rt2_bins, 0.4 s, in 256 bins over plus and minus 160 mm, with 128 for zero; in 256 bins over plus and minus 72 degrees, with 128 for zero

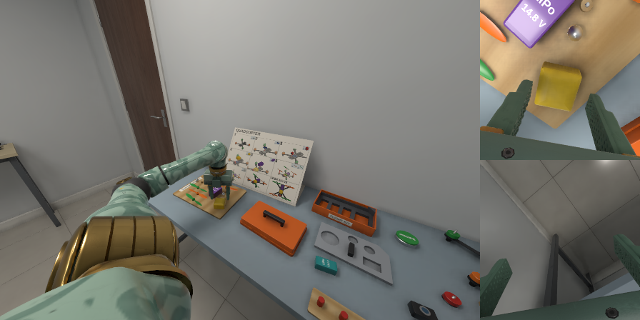R 398 -380 137, 0 0 -100, 0 100 0, 110. L 358 597 56, 0 0 -100, 83 -56 0, 58. Base. Head 60 26. Camera 157 79 501, 45 78 -44, 86 -50 0

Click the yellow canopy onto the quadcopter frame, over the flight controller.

0 128 128 128 128 128 128 0 126 127 109 128 128 128 119 128 128 128 128 128
